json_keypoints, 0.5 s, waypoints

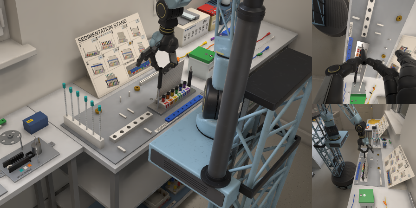R 484 -203 1024, 6 1 -100, 98 17 6, 11, tips 0 -19 175, 30 96 176, 0 16 177, -30 95 176. Camera -419 969 1952, 49 -63 -60, -76 -65 6
{"arm": {"points": [477.0, -203.9, 1143.3, 469.1, -205.5, 1022.5, 499.8, -200.2, 1024.5], "thumb": [0.0, -18.9, 175.4], "index": [30.3, 95.8, 175.7], "middle": [0.0, 15.7, 177.5], "ring": [-30.3, 94.8, 176.3]}}

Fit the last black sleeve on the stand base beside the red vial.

{"arm": {"points": [477.1, -205.3, 1130.7, 474.7, -206.0, 1010.4, 494.4, -202.6, 1011.6], "thumb": [0.0, -8.3, 171.4], "index": [30.3, 96.1, 175.5], "middle": [0.0, -0.7, 170.4], "ring": [-30.3, 94.7, 176.5]}}
